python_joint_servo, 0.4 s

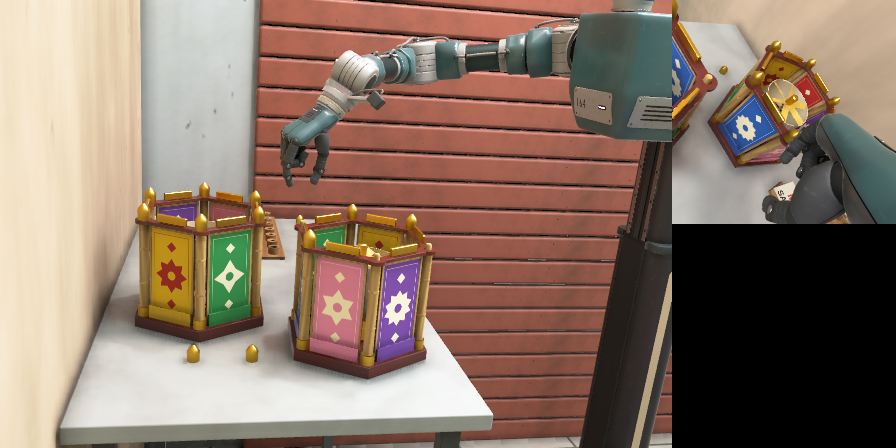R joints 79 34 -87 90 55 -60 37, 639 -48 234, 3 -9 -100, 91 42 -2, 23, tips 15 20 124, 15 74 125, 6 43 74, -10 40 66, -22 39 60. Torso joints 775. Base. Camera 793 1193 514, -17 -94 -28, -98 16 7
arm.servo_j([1.378, 0.595, -1.512, 1.576, 0.963, -1.046, 0.645])
arm.gripper.move(0.023)
arm.move_thumb(0.015, 0.020, 0.124)
arm.move_index(0.015, 0.074, 0.125)
arm.move_middle(0.006, 0.043, 0.074)
arm.move_ring(-0.010, 0.040, 0.066)
arm.move_little(-0.022, 0.039, 0.060)
torso.move(0.775)
base.move(0.000, 0.000, 0.000)

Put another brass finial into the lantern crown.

arm.servo_j([1.307, 0.795, -1.506, 1.657, 0.879, -1.036, 0.701])
arm.move_thumb(0.016, 0.020, 0.124)
arm.move_index(0.015, 0.073, 0.125)
arm.move_little(-0.021, 0.039, 0.060)
